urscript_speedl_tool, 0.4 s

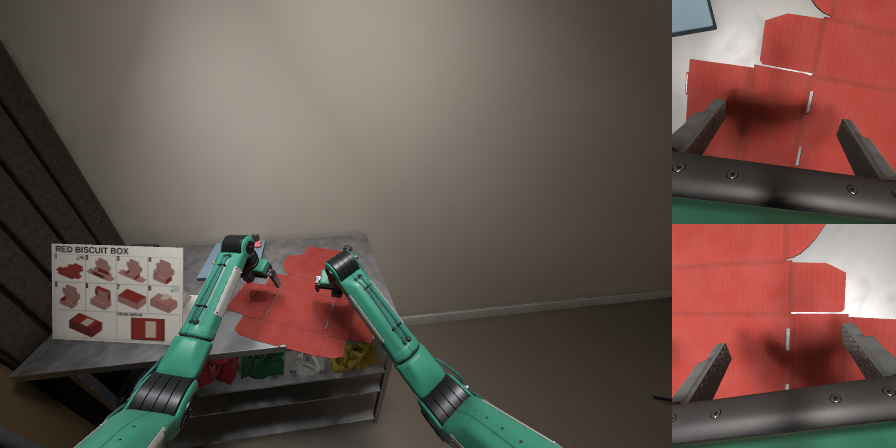R -1 599 535, -8 91 42, 99 12 -6, 110. L -266 608 586, 12 96 25, 97 -6 -24, 110. Base. Camera 1543, 0 52 85, 100 0 0

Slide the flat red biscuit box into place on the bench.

speedl(in_tool([-0.036, 0.043, -0.008, -0.19, -0.23, 0.31]), a=5) # right
rq_move(0) # right
speedl(in_tool([0.000, 0.000, 0.000, 0.00, 0.00, 0.00]), a=5) # left
rq_move(0) # left
set_base([0.000, 0.000, 0.000])
